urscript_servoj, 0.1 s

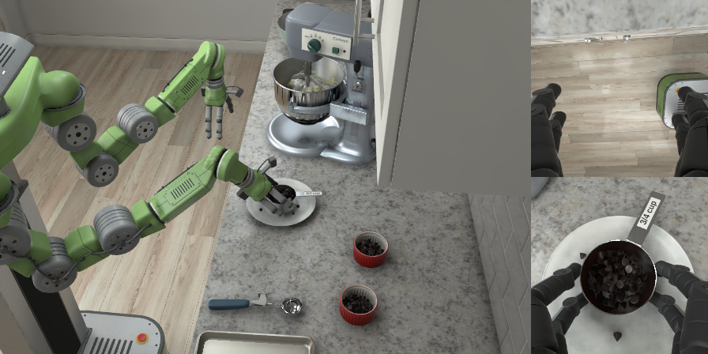R joints -34 25 66 24 27 -90 116, 652 191 35, 52 36 -78, 57 -82 0, 80, tips 18 -49 147, 18 47 147, -18 38 147, -18 -42 147. L joints 47 14 91 15 108 162 146, 417 550 32, 3 1 -100, -9 -100 -2, 126, tips 18 74 147, 18 -74 147, -18 -74 147, -18 74 147. Torso joints 577. Camera 793 -962 1136, -11 74 -66, 99 12 -3
servoj([-0.5958, 0.4304, 1.1454, 0.4255, 0.4666, -1.5690, 2.0275]) # right
rq_move(93) # right
set_thumb([0.018, -0.049, 0.147]) # right
set_index([0.018, 0.047, 0.147]) # right
set_middle([-0.018, 0.038, 0.147]) # right
set_ring([-0.018, -0.042, 0.147]) # right
servoj([0.8154, 0.2390, 1.5830, 0.2635, 1.8861, 2.8314, 2.5453]) # left
rq_move(0) # left
set_thumb([0.018, 0.074, 0.147]) # left
set_index([0.018, -0.074, 0.147]) # left
set_middle([-0.018, -0.074, 0.147]) # left
set_ring([-0.018, 0.074, 0.147]) # left
set_torso([0.577])

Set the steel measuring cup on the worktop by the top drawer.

set_middle([-0.018, 0.039, 0.146]) # right
set_ring([-0.018, -0.037, 0.147]) # right
